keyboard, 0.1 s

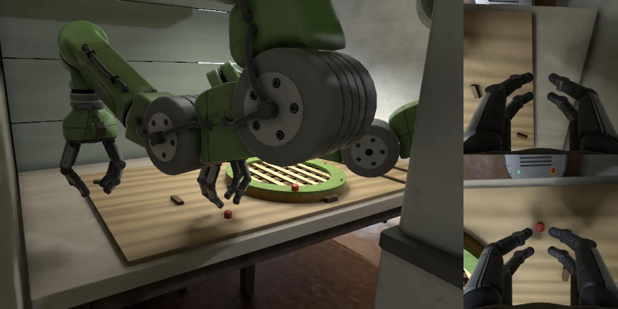R -9 297 747, 0 100 0, -85 0 -52, 25, tips 18 -20 147, 18 21 147, -18 20 147, -18 -20 147. L -259 238 645, 0 100 0, -85 0 -52, 24, tips 19 20 146, 18 -20 147, -18 -20 146, -18 20 147. Base. Camera 350, 1 25 97, 100 -3 0

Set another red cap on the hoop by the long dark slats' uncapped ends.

R> f3 x1
